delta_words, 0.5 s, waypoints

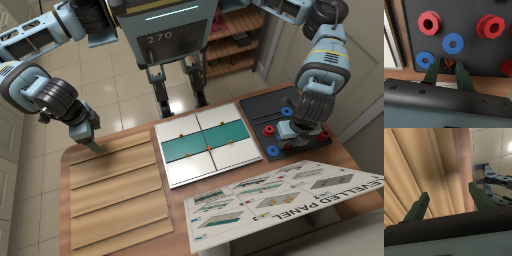R -351 595 321, 1 100 -1, -30 1 95, 81. L 271 672 315, 0 100 -1, 99 0 12, 32. Base. Camera 701, -6 86 50, 100 7 0

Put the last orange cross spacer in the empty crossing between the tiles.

R right 0 L right 0 tipaway 0 close 32 B500500500
